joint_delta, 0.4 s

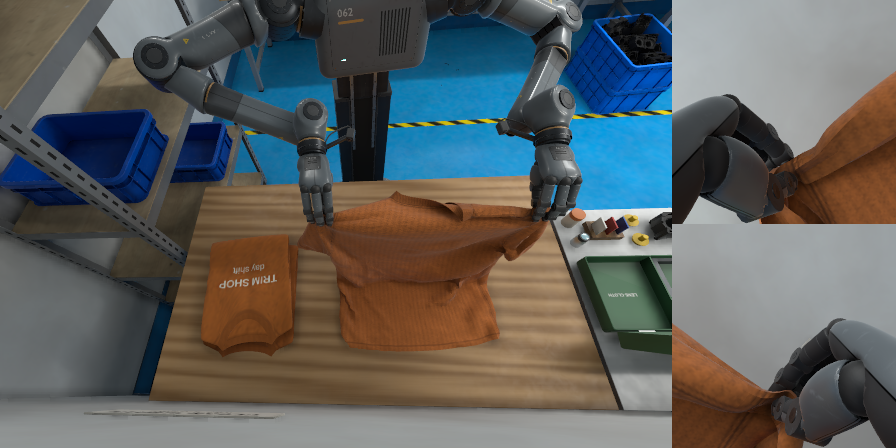R joints 51 81 -82 138 -16 -71 108, 538 -165 383, 58 -2 -81, 81 -4 58, 0, tips 17 46 120, 25 59 125, 6 59 125, -13 51 121. L joints -3 68 -17 124 2 -29 64, 588 276 383, 57 -12 -81, -80 14 -58, 0, tips 18 -46 120, 25 -60 126, 6 -59 125, -13 -51 121. Torso joints 794. Base. Camera 876 -130 957, -48 -2 -87, 9 99 -8

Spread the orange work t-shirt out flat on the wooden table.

R491497495504491493502500t506530483i498475488m500487493r500500500 L485497504505494502500500t504471483i498527488m500514493r500500500
